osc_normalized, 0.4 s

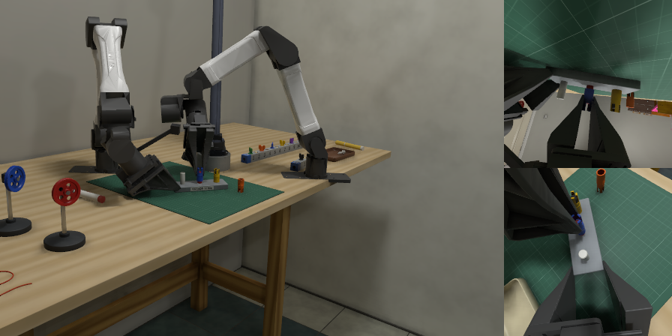R 228 -100 820, -16 59 -79, 96 27 1, 50. L 202 -38 844, 78 12 -62, -16 99 -1, 15. Camera 1384 -18 1186, -96 9 -27, 8 100 5

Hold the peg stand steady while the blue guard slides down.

[0.000, 0.000, 0.000, 0.000, 0.000, 0.000, -0.25, 0.000, 0.000, -0.038, 0.020, -0.007, -0.011, 0.66]
